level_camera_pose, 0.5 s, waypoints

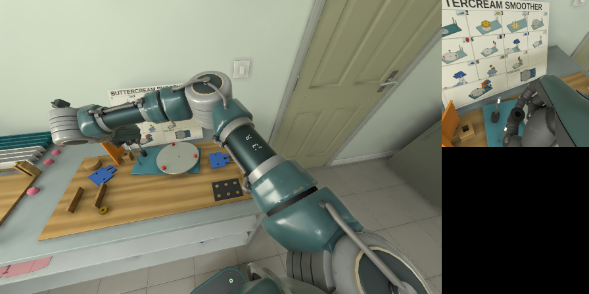R -348 386 401, -31 92 22, 58 0 82, 8, tips 18 31 106, 18 62 108, 6 45 62, -10 43 56, -22 42 51. Base. Head -29 46. Camera 550, 0 72 69, 100 0 0
R413596350469592522558500582008t500500500i500500500m500500500r500500500l500500500 B500500500 E500500

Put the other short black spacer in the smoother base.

R411599350470593524562500578000t500507497i501491496l501499501 B500501500 E501500
